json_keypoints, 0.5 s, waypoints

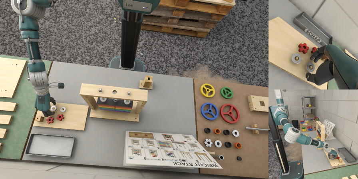R 560 -408 39, 1 0 -100, 100 1 1, 40, tips 15 20 124, 24 75 125, 6 75 125, -10 40 66, -21 39 60. Base. Camera 719 0 933, -35 7 -93, -8 99 10
{"arm": {"points": [559.1, -407.5, 158.5, 529.9, -408.2, 38.4, 589.7, -407.9, 38.7], "thumb": [15.3, 19.8, 124.4], "index": [23.5, 74.5, 125.3], "middle": [6.5, 74.7, 125.4], "ring": [-9.9, 40.0, 66.3], "little": [-21.4, 38.9, 59.9]}, "base": [0.0, 0.0, 0.000]}

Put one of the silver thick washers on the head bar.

{"arm": {"points": [559.3, -407.3, 152.5, 533.6, -408.0, 32.4, 586.0, -408.0, 32.7], "thumb": [15.3, 25.8, 124.4], "index": [23.5, 69.5, 125.3], "middle": [6.5, 68.7, 125.4], "ring": [-10.1, 39.9, 66.4], "little": [-20.7, 39.0, 59.6]}, "base": [0.1, 0.0, 0.000]}
